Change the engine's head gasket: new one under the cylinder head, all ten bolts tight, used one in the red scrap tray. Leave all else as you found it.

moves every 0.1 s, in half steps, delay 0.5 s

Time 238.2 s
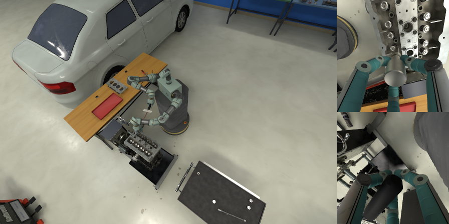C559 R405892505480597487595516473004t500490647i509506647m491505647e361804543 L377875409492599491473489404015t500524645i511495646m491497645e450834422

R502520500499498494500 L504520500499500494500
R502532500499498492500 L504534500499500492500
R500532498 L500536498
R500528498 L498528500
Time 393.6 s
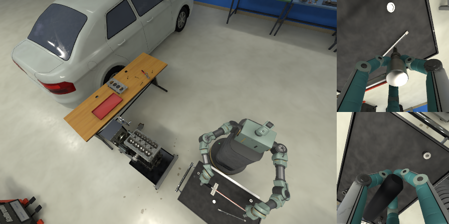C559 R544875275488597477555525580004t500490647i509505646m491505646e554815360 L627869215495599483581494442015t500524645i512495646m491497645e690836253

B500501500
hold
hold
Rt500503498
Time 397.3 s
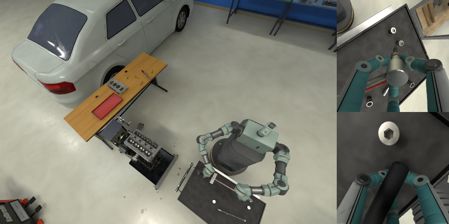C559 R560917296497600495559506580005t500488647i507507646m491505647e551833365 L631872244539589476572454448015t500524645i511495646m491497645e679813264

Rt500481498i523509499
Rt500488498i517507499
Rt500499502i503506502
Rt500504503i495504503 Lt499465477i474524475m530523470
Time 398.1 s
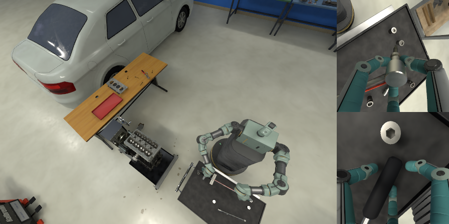C559 R560917296496600494559507580060t500460644i537515644m471517647e551833365 L631872244539589476572454447014t500523645i511494646m490496646e679813264

hold
L504494500498502496500
L506496499498502496500
hold
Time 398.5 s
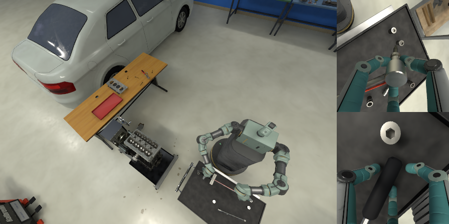C559 R560917296496600494559507580054t500465647i531518647m470517647e551833365 L631872244540589476572454448015t500523645i511495646m490496646e678813264

R504494502
R504480504 L504494502
R507462505e504474500
R507450507e503468506
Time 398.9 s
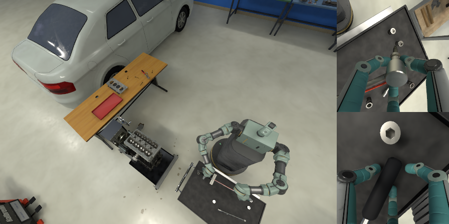C559 R560917296496600494559507580053t500465647i530517647m470517647e551833365 L631872244541588475571452448015t500523645i511495646m490496646e678813265

R509442509 Lt499465478
R509424505498498504500
R510406501497496506500
R513400491492492515500
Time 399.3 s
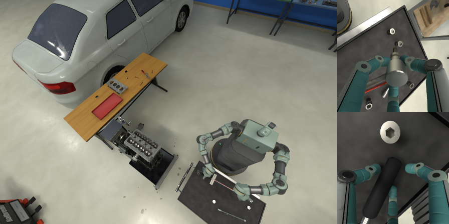C559 R560916296496600494559507580053t500465647i530517647m470517647e551832365 L631872243541587474570451448015t500523645i511495646m490496646e677813265

R518410482488488521500 Lt499465478m531523469
R523424471483482530500
R525432465481480534500
R524436463480478536500
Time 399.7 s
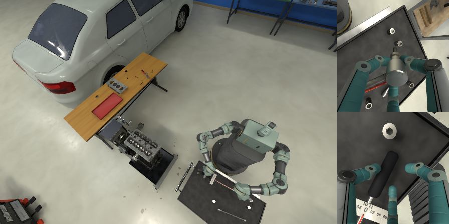C559 R561905297495600494558508581053t500465647i530517647m470517647e551826367 L631872243541587474570451448015t500523645i511495646m490496646e677813265

R524438463480478536500e524460479
R522438463480478536500
R524438463480478536500
R527442465480478536500
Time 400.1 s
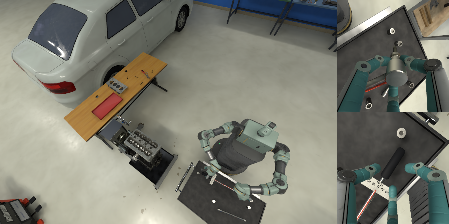C559 R563890293483597485550521584053t500465647i530517647m470517647e553816368 L631872243541587474570451448015t500523645i511495646m490496646e677813265

R535448466480476536500
R549464471480478536500
R568478475480478536500
R582492479479478534500
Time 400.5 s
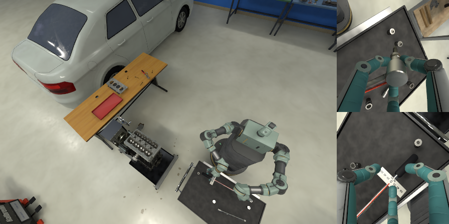C559 R566878285463588469529543585053t500465647i530517647m470517647e558807365 L631872243541587474570451448015t500523645i511495646m490496646e677813265

R591498482479478534500
R595502484479478534500
R595504484479478534500
R595504484479478534500
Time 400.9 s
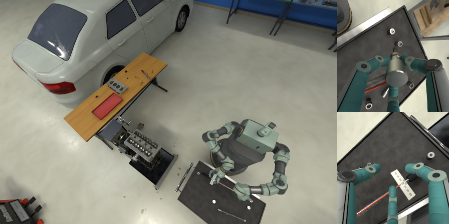C559 R572871280452575455510556583053t500465647i530517647m470517647e561804362 L631872243541587474570451448015t500523645i511495646m490496646e677813265

R593504484479480534500
R593504484479480534500
R593504482479480534500
R593506482481478534500 Lt499465478i475525475
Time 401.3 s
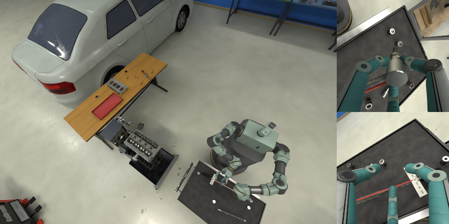C559 R586871276445558440487565575053t500465647i530517647m470517647e569801350 L631872243541587474570451448015t500523645i511495646m490496646e677813265

R590508479482478536500e607536424 Lt499465478
R586516475481480534500e585560431 Lt499465478m531523468
R583526469479480534500e560592435 Lt499465478
R579536466481480532500e536614444 Lt499465478
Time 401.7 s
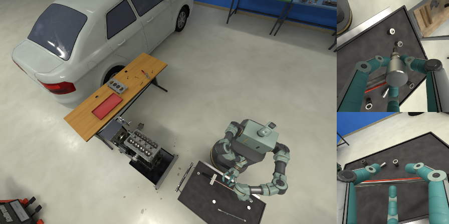C559 R604872272444536425461568562053t500465647i530517647m470517647e590801331 L631872243541587474570452448015t500523645i511495646m490496646e677813265

R576540462481480532500e521626454 Lt499465478
R576540460481480532500e512632465 Lt499465478
R576540462479480532500e511630473 Lt499465478
R577540464479478534500e520616480 Lt499465478
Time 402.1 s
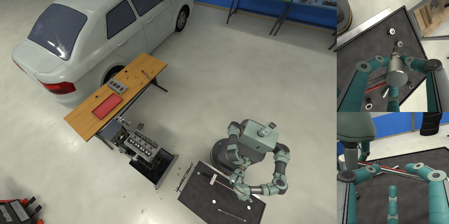C559 R617873268448519417443565550053t500465647i530517647m470517647e604805321 L631872243541587474570452448015t500523645i511495646m490496646e677813265

R571536464481480532500e533588485 Lt499465478
R544522461486486522500e537540488 Lt499465478
R516506458493492511500e533494492 Lt499465478
R497492468e522470496 Lt499465478
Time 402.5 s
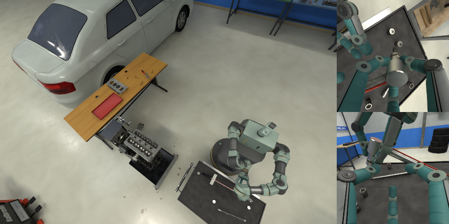C559 R632881259458497409424556534053t500465647i530517647m470517647e610831311 L631872243541587474570452448015t500523645i511495646m491496646e677813265

Re508480499 Lt499465478
R498496500 Lt499465478
Lt499465478
Lt499465478
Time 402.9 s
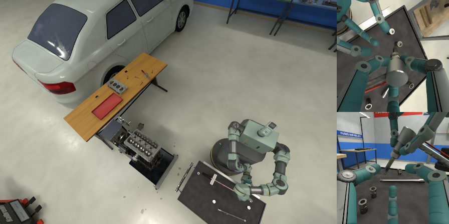C559 R641885251467483407414546522053t500465647i530517647m470517647e615842309 L631872243541587474570452448015t500523645i511495646m491496646e677813265

Lt499465478
Lt499465478
R499500506 Lt499465478
R497502506 Lt499465478m532522468
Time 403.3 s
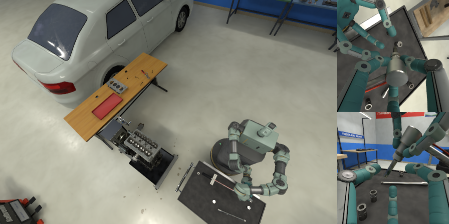C559 R641885249468484407414546522053t500465647i530517647m470517647e616840309 L631872243541587474570452448015t500523645i511495646m491496645e677814265

Lt499465478
Lt499465478
Lt499465478
Lt499465478
Lt499465478
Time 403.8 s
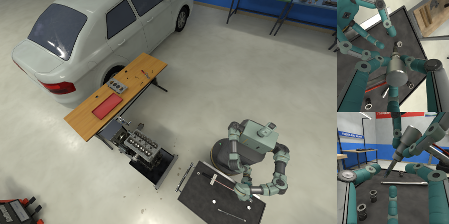C559 R641885249468484407414546522053t500465647i530517647m470517647e616840309 L631872243541587474570451448015t500523645i511495646m491496645e677814265

Rt500504500i496498500m504498500 Lt499465479
R498494496t500505500m505497500 Lt499465479
R497492486502498498500t500505500i496498500e508480497 Lt499465478
R494488477t500505500i496497500m505497500e506476499 Lt499465478
R493488475502498496500t500505500i496497500m504498500e506476499 Lt499465478
R494494479t500501500i498499500m501500500e504488500 Lt499465478
R494492481502500498500t500507498i491495497m509495497e496490502 Lt499465478
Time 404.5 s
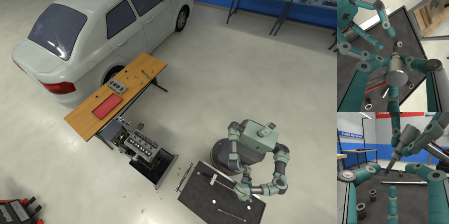C559 R640885249468484407414546522050t500467647i529517647m472516647e615841309 L631872243541587474570452448015t500523645i511495646m491496645e677814265

R494492483t500501500i498499500m501499500e494496501 Lt499465478
R492494485t500506498i493496497m507496497e496500500 Lt499465478
R495492490t500498501i502501501m497502501e498498500 Lt499465478
Lt499465478
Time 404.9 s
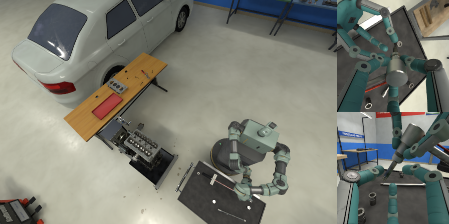C559 R639884245468485406414547521039t500473647i525514647m477513647e616838309 L631872243541587474570451448015t500523645i511495646m491496645e677813265

Ri504502502 Lt499465478
R500494502i502501501 Lt499465478
Lt499465478
Lt499465478
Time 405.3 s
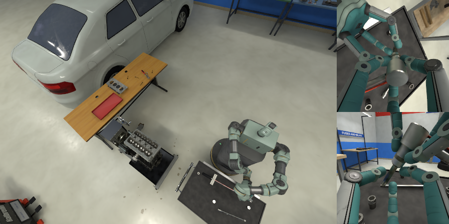C559 R638884241468486406415547522029t500477646i519512645m481511646e615837309 L631872243541587474570452448015t500523645i511495646m491496645e677813265

Rt500504500i497498500m503498500 Lt499465478
Rt500505500i496498500m504498500 Lt499465478
Rt500505500i496497500m504498500 Lt499465478
Rt500505500i496497500m504498500 Lt499465478
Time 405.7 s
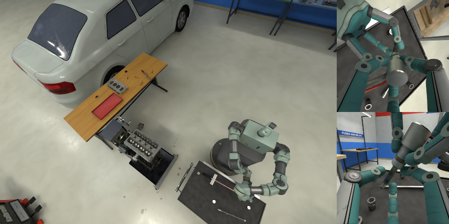C559 R638884241468486406415547522034t500475647i521513646m478513646e615837309 L631872243541587474570451448015t500523645i511495646m491496645e677813265

Rt500505500i496497500m504497500 Lt499465478
Rt500505500i495497500m504497500 Lt499465478
Rt500500499i495497500m504497500 Lt499465478
Rt500499499i495497500m504498500 Lt499465479
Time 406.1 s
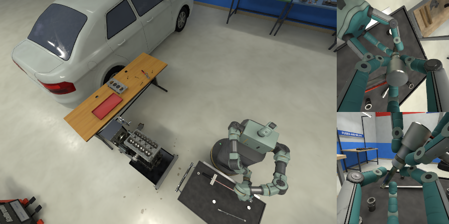C559 R638884240468486406415547522027t500479647i519511647m481511647e615837309 L631872243541587474570451448015t500523645i511495646m491496645e677813265

Ri495496500m505497500 Lt499465479
Ri495496500m505497500 Lt499465478
Ri495496499m505497499 Lt499465478
Ri494496499m506496499 Lt499465478
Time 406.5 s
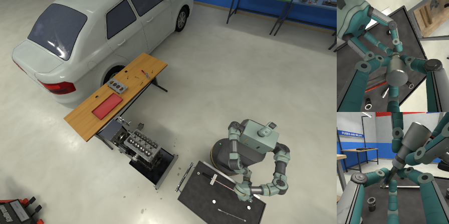C559 R638884240468486406415547522017t500483647i514509647m486508647e615837309 L631872243541587474570451448015t500523645i511495646m491496645e677813265

Lt499465478
Rm505496499 Lt499465478
Rt500507497i490493493m509494494 Lt499465478
Rt500520490i475484480m524485481 Lt499465478
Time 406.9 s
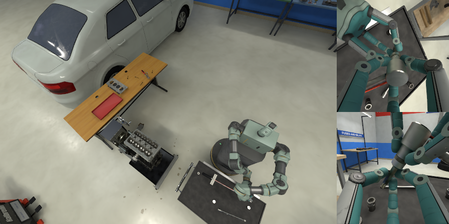C559 R638884241468486406415547522012t500481647i509506648m490506647e615837309 L631872243541587474570451448015t500523645i511495646m491496645e677813265

Rt500530481i465478463m534479464 Lt499465478
Rt500532479i463477459m536478461 Lt499465478m532523468
Lt499465478
Lt499465478
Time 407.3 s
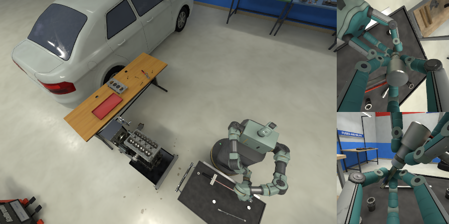C559 R638884241468486406415547522008t500481647i507505648m493505648e615837309 L631872243541587474570451448015t500523645i511495646m491496645e677813265

Lt499465478
Lt499465478
Lt499465478
Lt499465478
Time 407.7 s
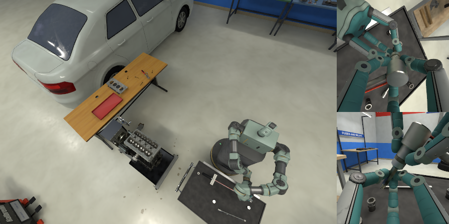C559 R638884240468486406415547522003t500484645i504504646m495504646e615837309 L631872243541587474570451448015t500523645i511495646m491497645e677813265

L500498504500500500500t499472485i478517482m526517477
Lt500490496i493508495m510507494
Lt500501500i501500500m499500500
Lt500502500i502499500m498499500
Lt500503500i503499500m498499500
L500496504t500503500i503499500m497498500
Lt500508500i512493500m486491500
Lt500506500i510493500m487492500
Lt500502500m490493500
Lt500497501
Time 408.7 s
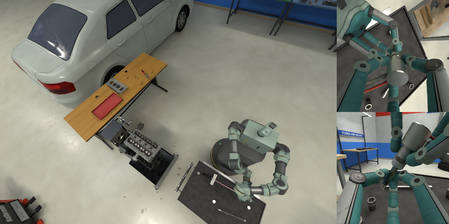C559 R638884240468486406415547522003t500484645i504504646m495504646e615837309 L631872243541588475571452448019t500526646i513494646m489495646e677813265

Lt500495501
Li501499500
hold
hold
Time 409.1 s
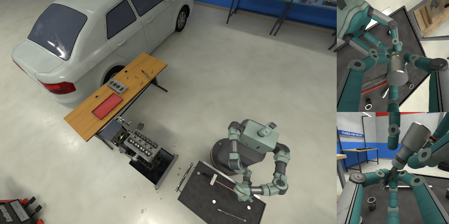C559 R638884240468486406415547522003t500484645i504504646m495504646e615837309 L631872243541587475570452448038t500533646i522489646m479489646e677813265

hold
hold
hold
L498492504
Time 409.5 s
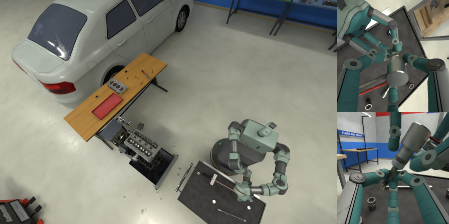C559 R638884240468486406415547522003t500484645i504504646m495504646e615837309 L631872243541587475570452448041t500529647i525486646m475486646e677813265

L497488506498498500500
L495482507
L495482507500496498500
L494482505
L495482507
L495482507500498500500
L495484507
L496488504498498500500
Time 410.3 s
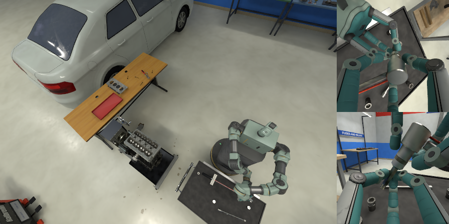C559 R638884240468486406415547522003t500484645i504504646m495504646e615837309 L631871243542587474571451449042t500528647i525486646m475486646e677812266

hold
hold
hold
Lt500495500i497501501m503501501
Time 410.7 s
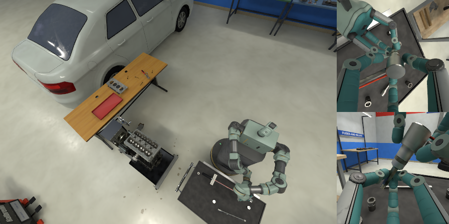C559 R638884240468486406415547522003t500484645i504504646m495504646e615837309 L630868244543587476571451449042t500529647i525486646m475486646e675811267

Lt500494500i496502501
Lt500499499i496502500m504502500
Lt500500499i495503499m505503499
Li495503499m505503499
Li495503500m504503500
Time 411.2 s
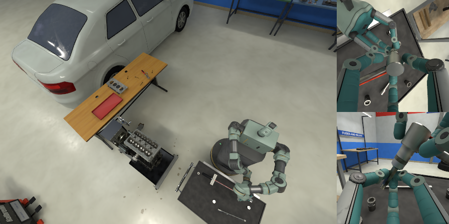C559 R638884240468486406415547522003t500484645i504504646m495504646e615837309 L630867244543587475572451450041t500528647i525486646m475486646e674810268

Li496502500m504502500
Li501500500m504502500
Lm504502500
Lm502501500
